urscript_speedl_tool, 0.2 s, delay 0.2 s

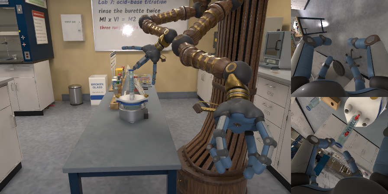R -58 185 1300, -72 67 19, -27 -2 -96, 41, tips 0 -31 178, 145 0 158, 0 30 178, -145 0 158. L 221 304 430, -22 67 -71, -62 46 64, 70, tips 0 45 179, 45 0 179, 0 -45 179, -45 0 179. Base. Camera 522, 0 28 96, 100 1 0

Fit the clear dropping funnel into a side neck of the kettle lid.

speedl(in_tool([-0.129, -0.117, 0.077, -0.14, 0.54, 0.44]), a=5) # right
rq_move(205) # right
set_thumb([0.000, -0.018, 0.014]) # right
set_index([0.020, 0.000, -0.013]) # right
set_middle([0.000, 0.031, 0.018]) # right
set_ring([-0.012, 0.000, -0.009]) # right
speedl(in_tool([0.004, 0.004, -0.006, 0.00, 0.00, 0.00]), a=5) # left
rq_move(163) # left
set_thumb([0.000, 0.000, 0.000]) # left
set_index([0.000, 0.000, 0.000]) # left
set_middle([0.000, 0.000, 0.000]) # left
set_ring([0.000, 0.000, 0.000]) # left
set_base([0.000, 0.000, 0.00])
